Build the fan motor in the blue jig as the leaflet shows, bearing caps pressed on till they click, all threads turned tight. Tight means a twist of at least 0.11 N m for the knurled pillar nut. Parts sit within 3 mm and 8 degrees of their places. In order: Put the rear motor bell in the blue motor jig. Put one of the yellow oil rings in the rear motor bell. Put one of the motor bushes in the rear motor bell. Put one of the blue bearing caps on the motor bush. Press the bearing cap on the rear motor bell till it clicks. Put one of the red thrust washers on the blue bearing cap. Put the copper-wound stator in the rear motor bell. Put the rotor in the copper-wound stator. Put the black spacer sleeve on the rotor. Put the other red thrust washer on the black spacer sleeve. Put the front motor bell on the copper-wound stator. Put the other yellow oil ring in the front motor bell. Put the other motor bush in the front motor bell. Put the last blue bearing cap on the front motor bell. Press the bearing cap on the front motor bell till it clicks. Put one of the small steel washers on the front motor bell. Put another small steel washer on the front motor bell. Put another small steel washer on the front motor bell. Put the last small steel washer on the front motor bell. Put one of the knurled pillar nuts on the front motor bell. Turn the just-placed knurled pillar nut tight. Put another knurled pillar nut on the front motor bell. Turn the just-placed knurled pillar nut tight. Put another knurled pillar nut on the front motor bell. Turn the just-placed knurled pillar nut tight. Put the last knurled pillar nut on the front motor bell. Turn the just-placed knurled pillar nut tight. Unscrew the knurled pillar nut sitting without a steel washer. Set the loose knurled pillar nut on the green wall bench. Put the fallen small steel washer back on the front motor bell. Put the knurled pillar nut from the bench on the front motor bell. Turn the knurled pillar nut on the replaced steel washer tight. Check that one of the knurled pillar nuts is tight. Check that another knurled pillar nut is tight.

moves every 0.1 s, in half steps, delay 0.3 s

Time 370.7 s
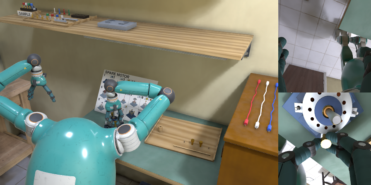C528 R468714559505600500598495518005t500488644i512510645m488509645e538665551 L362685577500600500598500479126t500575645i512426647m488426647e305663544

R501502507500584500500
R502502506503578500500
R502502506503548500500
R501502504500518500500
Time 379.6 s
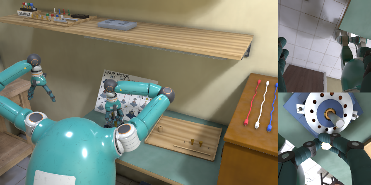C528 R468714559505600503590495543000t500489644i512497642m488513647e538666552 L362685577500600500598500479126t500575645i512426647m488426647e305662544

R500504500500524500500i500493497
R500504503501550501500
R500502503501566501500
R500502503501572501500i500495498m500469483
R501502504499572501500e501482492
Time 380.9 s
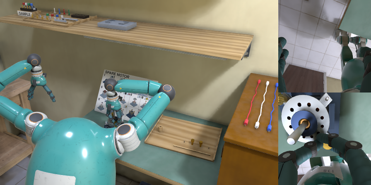C528 R468714560505600497586495449000t500491643i512495642m488515647e538661550 L362685577500600500598500479126t500575645i512426647m488426647e305662544

hold
Ri500502502m500464479
R500502500500502500500
hold
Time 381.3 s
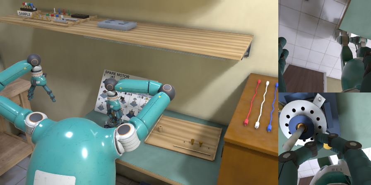C528 R468714560504600497579495439000t500491643i512494642m488515647e539661549 L362685577500600500598500479126t500575645i512426647m488426647e305662544

hold
R501500499t500514493i500502501m500480491
R503500497503500500500t500499500i500500499m500499500
R503498497t500499500i500502500m500501500
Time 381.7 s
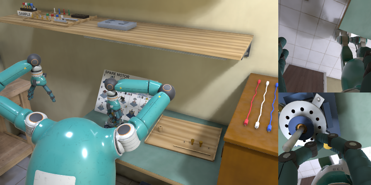C528 R468714560504600497579495439000t500491643i512494642m488515647e538660549 L362685577500600500598500479126t500575645i512426647m488426647e305662544

R503500497500494500500t500498500i500503501m500502500
R500500497500468500500t500498499i500505501m500503499
R500500497500442500500t500493500i500517503m500507499
R499500496499428499500t500492501i500528504m500507499e500508506
R499502496499424499500t500493502i500532505m500503500
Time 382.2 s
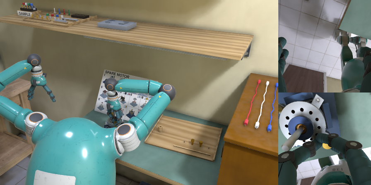C528 R468714560504600498584495446003t500487644i512495641m488518647e539661549 L362685577500600500598500479126t500575645i512426647m488426647e305662544

R499502496500424500500i500527503m500499500
R500500497500426500500t500497501i500508501
R500500497499428499500i500497501
R499500499499432499500t500504500i500497500m500496500e498508504
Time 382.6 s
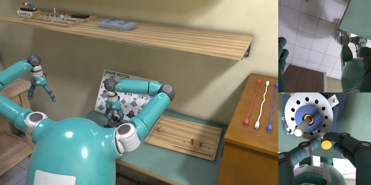C528 R468714559505600501600495498029t500479645i512526646m488523647e539664551 L362685577500600500598500479126t500575645i512426647m488426647e305662544

R500500500500458500500i500495500m500495500
Rt500505500i500495500m500495500
R500500500500498500500t500505500m500495500
R500500500t500504500i500495500m500495500
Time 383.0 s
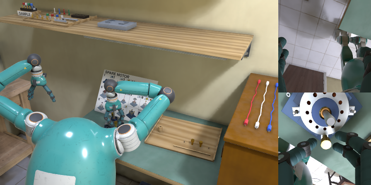C528 R468714559505600502591495541026t500480645i512525647m488520647e539666551 L362685577500600500598500479126t500575645i512426647m488426647e305662544

Rt500505500i500495500m500495500
Rt500499500i500495500m500494500
Rt500499500i500495500m500500499
Ri500495500m500500499
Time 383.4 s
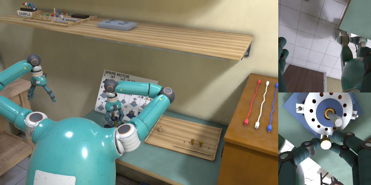C528 R468714559505600503590495543015t500485646i512519647m488515647e539666551 L362685577500600500598500479126t500575645i512426647m488426647e305662544

Ri500495500
Ri500495500
Ri500495500
Ri500495500
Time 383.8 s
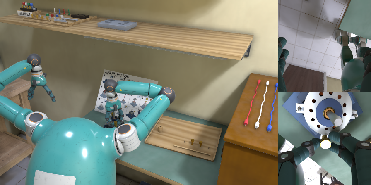C528 R468714559505600503590495543013t500484646i512514647m488514647e539666551 L362685577500600500598500479126t500575645i512426647m488426647e305662544

Ri500497500
Rt500512495i500492496m500491497
Rt500520491i500486493m500484494
Rt500523488i500483491m500482492
Rt500521489i500486493
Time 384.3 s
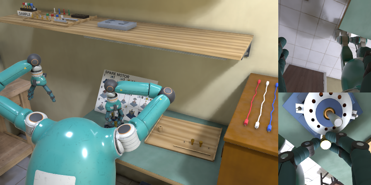C528 R468714559505600503590495543010t500484646i512509647m488514647e539666551 L362685577500600500598500479126t500575645i512426647m488426647e305662544

Rt500521489m500481492
Rt500524487i500492497m500478490
Rt500527484i500491495m500475487
Rt500529482i500489494m500473486
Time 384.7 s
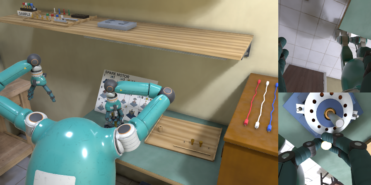C528 R468714559505600502590495543001t500488644i512500643m488513646e539666552 L362685577500600500598500479126t500575645i512426647m488426647e305662544

R503502500500504500500
R503504500500512500500i500490495
R501504501500536500500i500492496m500472485
R501502501501560501500
R501502501501570501500i500494497
R503502503501568501500
